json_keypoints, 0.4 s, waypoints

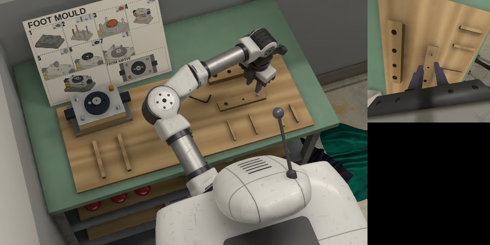R 701 -245 89, 0 0 -100, -90 -43 0, 28. Base. Camera -196 278 1684, 46 -15 -88, -30 -95 1
{"arm": {"points": [701.6, -244.7, 209.4, 723.0, -234.4, 89.4, 679.9, -254.9, 89.5]}, "base": [0.0, 0.0, 0.000]}

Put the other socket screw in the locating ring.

{"arm": {"points": [697.9, -268.2, 183.4, 719.5, -258.3, 63.4, 676.7, -279.2, 63.5]}}
